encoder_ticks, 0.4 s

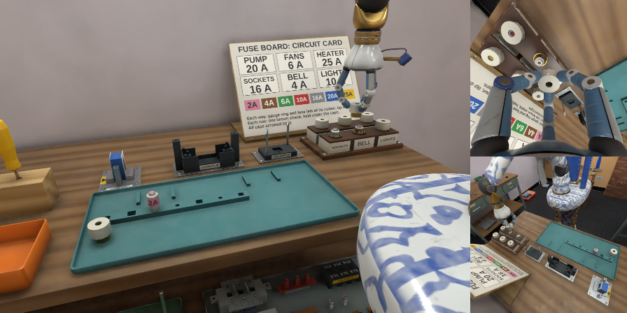R joints 8 42 -6 84 5 55 -127, 583 -113 137, -1 1 -100, -37 93 1, 31, tips 0 -22 146, 20 12 146, -22 12 146. Torso joints 579. Base. Camera -110 384 371, 88 -21 -43, -24 -97 -4
2144,2526,1980,2999,2108,2676,599,31,0,-22,146,20,12,146,-22,12,146,579,0,0,2048

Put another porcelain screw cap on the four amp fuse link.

2188,2563,2012,2965,2082,2665,467,16,0,-3,137,-3,-3,132,2,-1,132,579,0,0,2048
